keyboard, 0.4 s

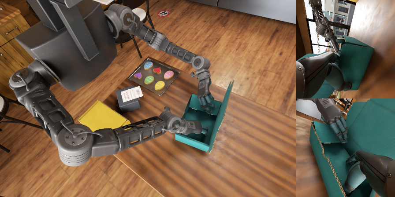R 103 823 340, 1 100 0, 99 -1 13, 96, tips 15 -12 123, 21 104 125, 4 107 125, -13 107 121. L 216 787 467, 50 68 -53, 54 23 81, 53, tips 15 -21 125, 20 -90 125, 4 -87 125, -13 -63 122. Base. Camera 839, -12 82 56, 99 14 0

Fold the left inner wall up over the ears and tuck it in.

L> d2 f7 w4 k2 q1 l4 x6 thumb 0 -5 0 ring 0 -4 -1
